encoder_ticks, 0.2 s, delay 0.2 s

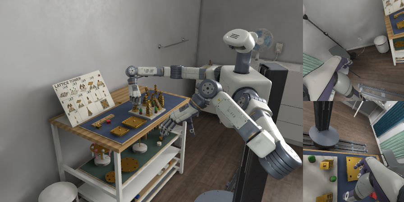R joints 78 44 -72 61 103 -95 -93, 604 -333 118, 8 -20 -98, -33 92 -21, 53, tips 15 0 125, 15 93 126, 7 43 74, -10 40 66, -22 39 59. L joints 20 82 15 131 83 -94 39, 406 363 299, 0 0 -100, -100 0 0, 96, tips 15 12 123, 21 -106 124, 4 -106 125, -13 -107 122, -28 -104 102. Torso joints 656. Base. Camera 530 1212 806, -2 -92 -40, -100 1 1
2940,2552,1228,2741,3217,962,993,53,15,0,125,15,93,126,7,43,74,-10,40,66,-22,39,59,2275,2976,2223,3541,2989,980,2487,96,15,12,123,21,-106,124,4,-106,125,-13,-107,122,-28,-104,102,656,0,0,2048

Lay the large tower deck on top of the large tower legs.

2918,2550,1224,2791,3225,1087,1217,53,15,0,125,15,93,126,7,43,74,-10,40,66,-21,39,59,2273,2974,2224,3542,2987,979,2487,96,15,12,123,21,-106,124,4,-106,125,-13,-107,122,-28,-104,102,656,0,0,2048
